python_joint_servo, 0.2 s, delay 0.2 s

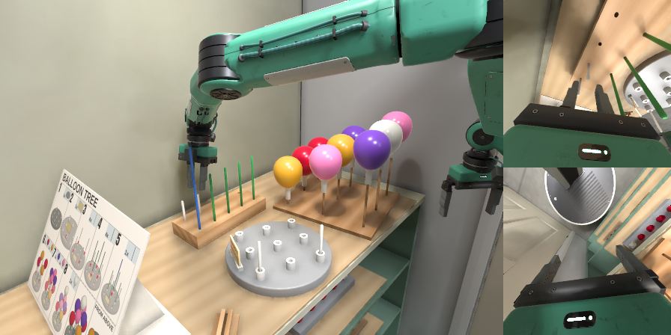R joints -36 -5 -28 136 -21 -104 46, 202 -99 121, 0 0 -100, 50 87 0, 110. L joints 79 34 -111 48 -90 75 -41, 707 443 150, -14 22 -96, -85 -52 0, 33. Torso joints 888. Base. Camera -136 722 569, 80 -45 -39, -51 -86 -5
right.servo_j([-0.626, -0.090, -0.492, 2.377, -0.361, -1.819, 0.797])
right.gripper.move(0.110)
left.servo_j([1.373, 0.587, -1.934, 0.843, -1.563, 1.308, -0.711])
left.gripper.move(0.033)
torso.move(0.888)
base.move(0.000, 0.000, 0.000)

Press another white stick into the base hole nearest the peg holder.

left.servo_j([1.342, 0.565, -1.930, 0.797, -1.561, 1.287, -0.728])
